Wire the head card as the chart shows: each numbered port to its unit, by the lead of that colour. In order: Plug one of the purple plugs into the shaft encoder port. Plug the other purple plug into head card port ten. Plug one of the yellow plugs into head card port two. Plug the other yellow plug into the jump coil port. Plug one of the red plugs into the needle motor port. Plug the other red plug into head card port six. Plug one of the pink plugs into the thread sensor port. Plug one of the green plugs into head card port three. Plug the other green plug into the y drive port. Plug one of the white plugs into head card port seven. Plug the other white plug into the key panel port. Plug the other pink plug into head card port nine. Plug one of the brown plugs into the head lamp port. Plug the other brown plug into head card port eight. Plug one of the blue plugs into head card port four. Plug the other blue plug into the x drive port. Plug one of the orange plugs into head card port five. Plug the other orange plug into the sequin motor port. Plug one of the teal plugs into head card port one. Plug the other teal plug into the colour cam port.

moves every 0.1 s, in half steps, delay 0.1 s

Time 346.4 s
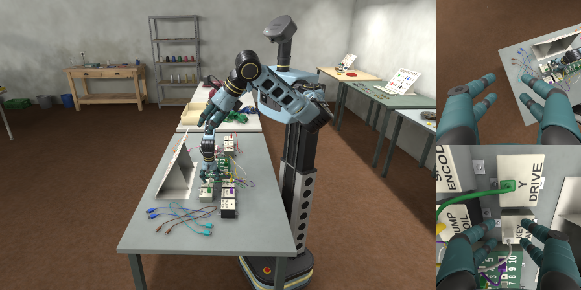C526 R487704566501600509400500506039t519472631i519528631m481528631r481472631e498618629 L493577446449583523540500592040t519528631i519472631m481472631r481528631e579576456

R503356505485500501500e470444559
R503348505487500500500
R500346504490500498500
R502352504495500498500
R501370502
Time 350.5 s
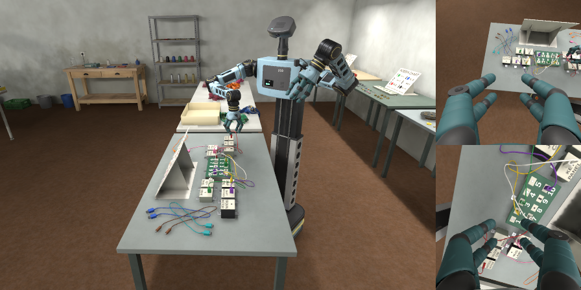C526 R523658627500600500407500463039t519472631i519528631m481528631r481472631e493601698 L580577521444583498497500600040t519528631i519472631m481472631r481528631e654576567

hold
hold
R499506503e500506500 L500506504e497506499
R500520504e500520500 L501518506e497520499
R500538504e502538499 L501536506e497538499
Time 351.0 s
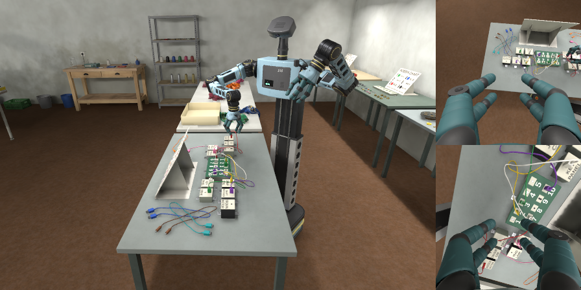C526 R523659627500600500407500463039t519472631i519528631m481528631r481472631e493601698 L580578521444583498497500600040t519528631i519472631m481472631r481528631e654576567

R500556504e502550499 L500554504e500550500
R501560502e502556499 L499560503e500556500
R501560502e502556499 L499560503e500556500
R501552502e501554497 L500552504e497552499
R500552504e499554498 L500550504e496554500
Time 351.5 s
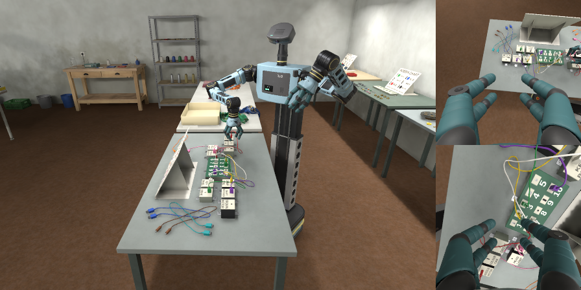C526 R523670627500600500407500463039t519472631i519528631m481528631r481472631e493610698 L580589521444583498497500600040t519528631i519472631m481472631r481528631e655586567

R500552504e499556498 L501550506e495554498
R500550504e499556498 L500548504e490556498
R499540503e499548498 L500538504e490548498
L499522503
hold
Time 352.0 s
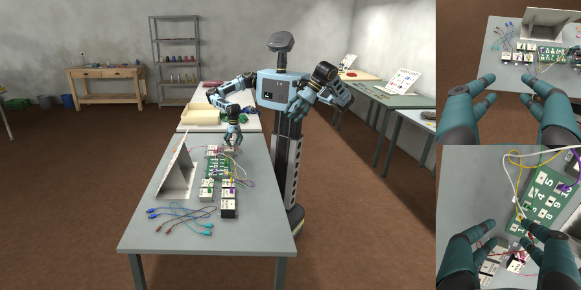C526 R523680627500600500407500463039t519472631i519528631m481528631r481472631e493621698 L580599521444583498497500600040t519528631i519472631m481472631r481528631e654597567

hold
hold
R486500530503500494500
R468502560506500486500
R442500600508502471500
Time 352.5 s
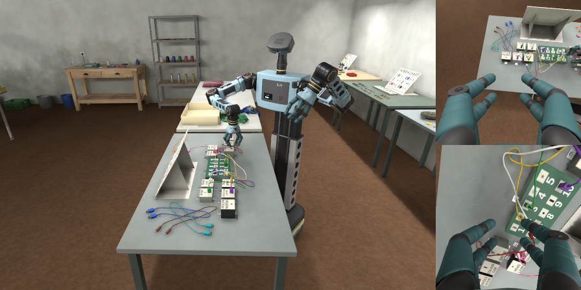C526 R522680629502600501407502463039t519472631i519528631m481528631r481472631e493623699 L580600521444583498497500600040t519528631i519472631m481472631r481528631e654598567

R421500629506502459500
R409498649500504448500
R404498657494504442500 L501498506
R401496656483506441500
R397494653471510445500
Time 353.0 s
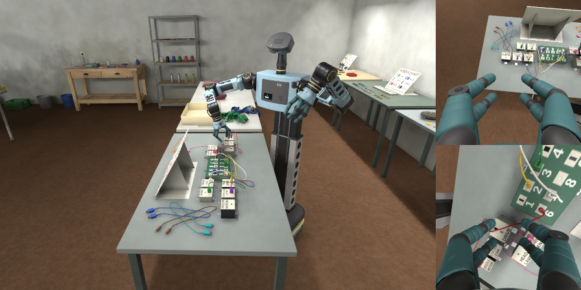C526 R506680655532595501412531464039t519472631i519528631m481528631r481472631e491619727 L579599522444583498497500600040t519528631i519472631m481472631r481528631e654598567

R384492640457516457500
R367492626445522472500
R352492605435526493500
R350492585433528510500
R388494554451522514500
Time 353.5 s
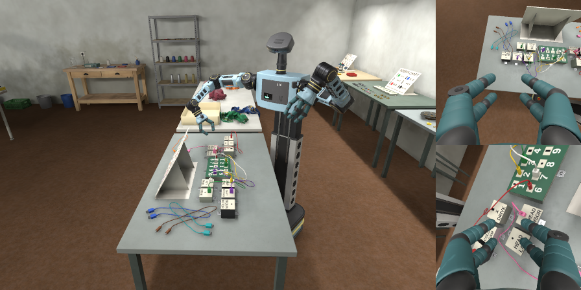C526 R481679680552579466416539462039t519472631i519528631m481528631r481472631e498608752 L579599522444583498497500600040t519528631i519472631m481472631r481528631e654598567

R439496530472514512500
hold
hold
Re501508497
Re501510497
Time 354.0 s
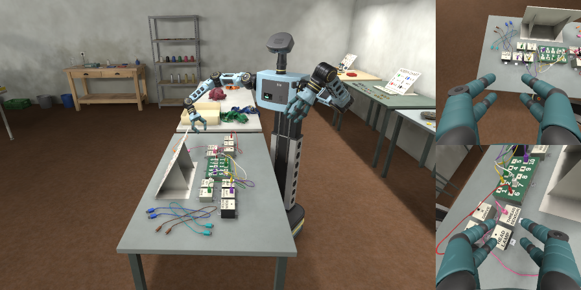C526 R470678685544574449411527463039t519472631i519528631m481528631r481472631e501605756 L579600521444583498497500600040t519528631i519472631m481472631r481528631e654598567

R501500502
Re502518499
Re506530503
R503500501e510540506
R503500501500500500500e513544507
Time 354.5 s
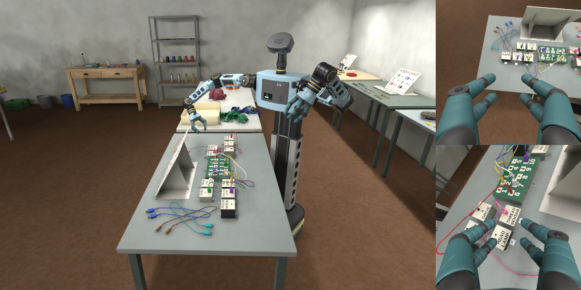C526 R470678685544574449411527463039t519472631i519528631m481528631r481472631e501607756 L579599522444583498497500600040t519528631i519472631m481472631r481528631e654598567

Re517556507
R496500505496502502500t500504500i500496500m500496500r500504500e523572506
R458514520481516515500t500507499i500489498m500489498r500510498e534574514
R418532538462532527500t500503500i500497500m500497500r500503500e547582516
R402562547450550533500t500508498i500487497m500487497r500512497e560592516
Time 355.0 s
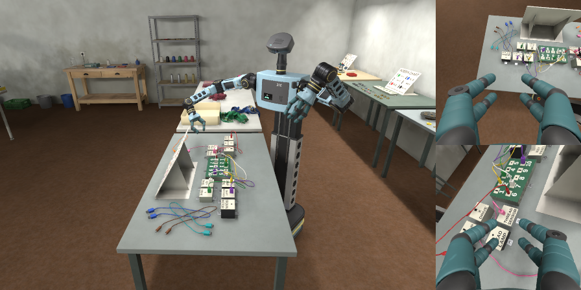C526 R466679685539573444409522465030t519477631i519522631m481523631r481477630e505618758 L579600521444583498497500600040t519528631i519472631m481472631r481528631e653598567

R410590547446560531500t500499501i500503501m500503501r500498501
R426610539449570524500
R440616532456574519500t500496501i500506501m500506501
R451610523467570510500
R461596516479560504500
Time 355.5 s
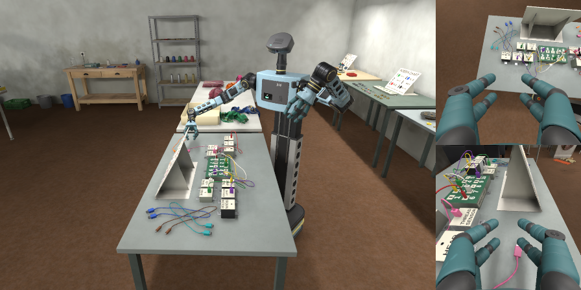C526 R448698693496551414400500504031t519476631i519523631m481523631r481477631e518639758 L579599522444583498497500600040t519528631i519472631m481472631r481528631e653598567

R475564509491538500500
R488534502
R495510498
hold
R502498499500502500500
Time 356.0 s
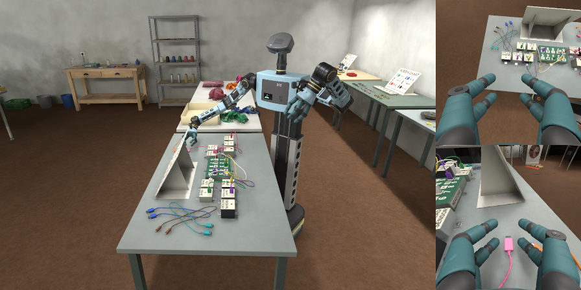C526 R443708695478545414403500525032t519476631i519524631m481524631r481476631e524649752 L579600521444583498497500600040t519528631i519472631m481472631r481528631e653598567

R502498499
hold
hold
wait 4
R499524498501494502500
R498548496501490502500
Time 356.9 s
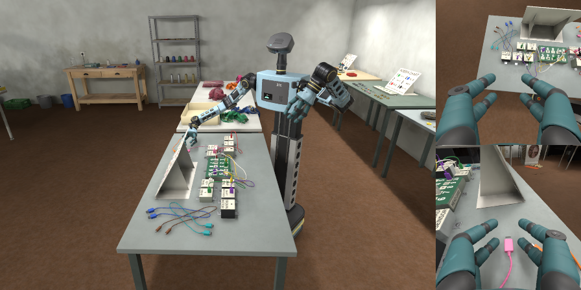C526 R443708694477545414403500526032t519476631i519524631m481524631r481476631e524649752 L579599522444583498497500600040t519528631i519472631m481472631r481528631e653598567

R499558494
R500550496
R502534499502498499500
R503522501
hold
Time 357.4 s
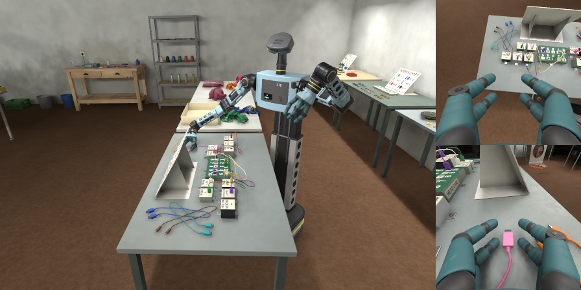C526 R443718694481545413402500521032t519476631i519524631m481524631r481476631e518651743 L579600521444583498497500600040t519528631i519472631m481472631r481528631e653598567

hold
hold
hold
Rt500505500i500495500m500495500r500505500
hold
Rt500505500r500505500
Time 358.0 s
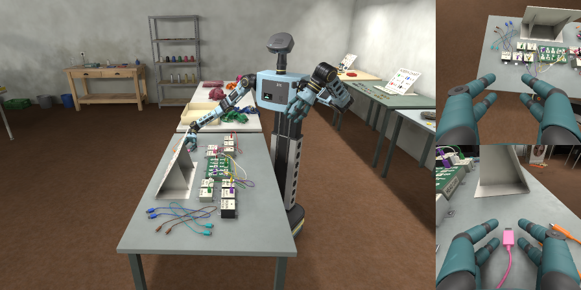C526 R443719694481546413402500521028t519478631i519522631m481522631r481478631e517651741 L579600521444583498497500600040t519528631i519472631m481472631r481528631e653598567

Rt500505500i500495500m500495500r500505500
Rt500505500i500495500m500495500r500505500
Rt500505500r500505500
Rt500505500i500495500m500495500r500506500
Rt500505500i500495500m500501500r500501499
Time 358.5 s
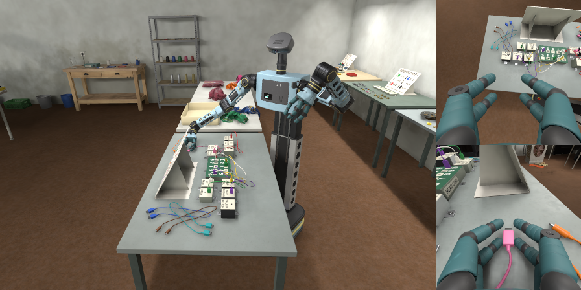C526 R443719694481546413402500521014t519486631i519515631m481517631r481483632e517651741 L579600521444583498497500600040t519528631i519472631m481472631r481528631e653598567

Rt500505500i500495500r500500499
Rt500505500i500495500m500500499
Rt500505500i500495500
Rt500505500i500495500
Ri500495500
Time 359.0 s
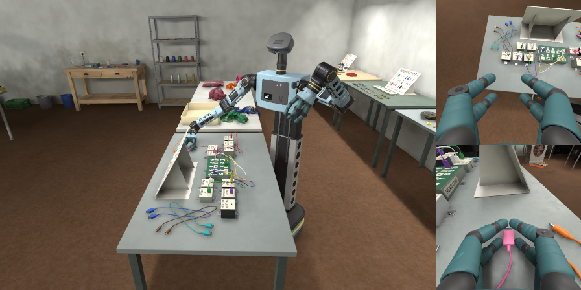C526 R443719694481546413402500521000t519493631i519509631m481518631r481483631e517651741 L579600521444583498497500600040t519528631i519472631m481472631r481528631e653598567

Rt500503498i500495498m500494498r500506498
Rt500505497i500492496m500491497r500510497
Rt500502498i500496497m500495498r500505498
Rt500501499i500497498m500496499r500505499
Rt500499500i500500499m500495500
R503496501t500496500i500503500m500494500r500505500
R503490501m500494500
R501480502t500497501i500503501m500493500r500507500
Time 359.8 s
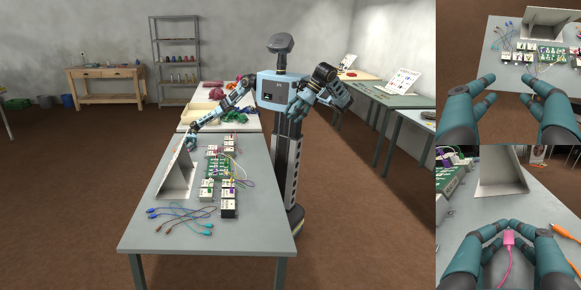C526 R443719694481546413402500521000t519493631i519508630m481517631r481484631e518651741 L579600522444583498497500600040t519528631i519472631m481472631r481528631e653598567

R501466502m500492499r500508499
R501454502m500491498r500509498
R503442501m500490497r500510497e516480548
R503446501m500489497r500511497
R504464500m500488496r500512496
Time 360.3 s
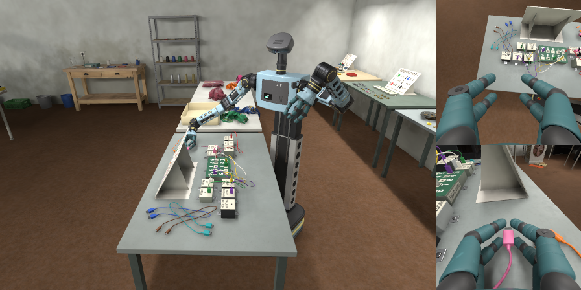C526 R443712694481546413402500521005t519490632i519511631m481516633r481484633e520650748 L579600522444583498497500600040t519528631i519472631m481472631r481528631e653598567

Rm500487496r500513496
Rm500486495r500514495
R500496500m500485495r500515495
Rm500485494r500515494
R503494501m500484494r500516494
